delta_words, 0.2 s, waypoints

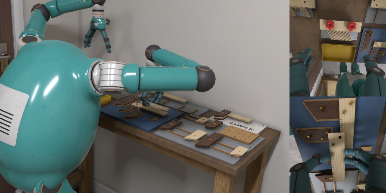R 61 590 1531, 2 100 2, 62 -2 78, 27, tips 0 -23 130, 12 21 131, -12 21 131. L -210 403 1793, 0 100 0, 79 0 -61, 126, tips 0 75 145, 12 -74 147, -12 -74 147. Base. Camera 640, 2 34 94, 100 -5 0

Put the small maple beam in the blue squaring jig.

R left 22 down 7 near 16 tipaway 0 close 14t500507496i500493497m500493497 L right 0
